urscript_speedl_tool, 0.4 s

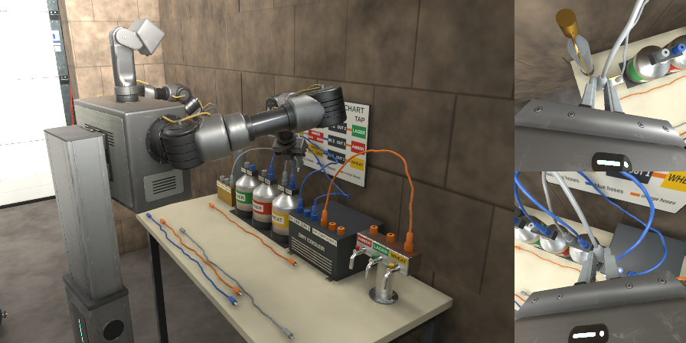R 139 434 1453, 33 76 56, 89 -6 -45, 15. L -200 461 1984, 58 80 13, 6 11 -99, 15. Base. Camera 785, -1 30 95, 100 2 0

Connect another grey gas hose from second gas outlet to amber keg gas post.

speedl(in_tool([0.115, -0.187, 0.096, 0.00, 0.07, 0.16]), a=5) # right
rq_move(254) # right
speedl(in_tool([-0.031, 0.021, 0.090, 0.01, 0.12, -0.25]), a=5) # left
rq_move(255) # left
set_base([0.000, 0.000, 0.000])
